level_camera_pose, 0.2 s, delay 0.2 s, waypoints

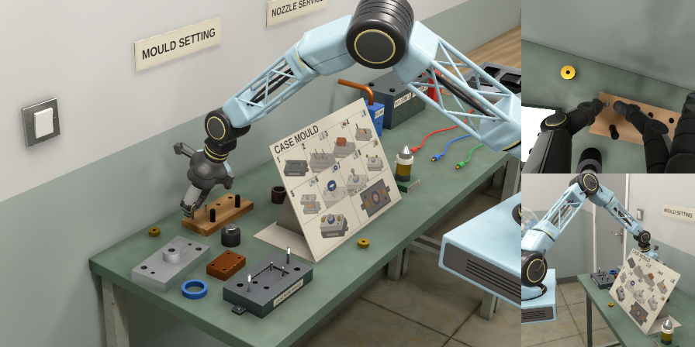R -147 962 1716, -31 92 23, 43 -7 90, 16, tips 0 -21 176, 30 125 157, 0 19 178, -30 124 157. Base. Camera 1023, 1 45 89, 100 -2 0
R463740679469592523543493590016t500500500i500500500m500500500r500500500 B500500500

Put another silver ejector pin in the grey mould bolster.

R463743679469592523543492590017m500499500 B501500500
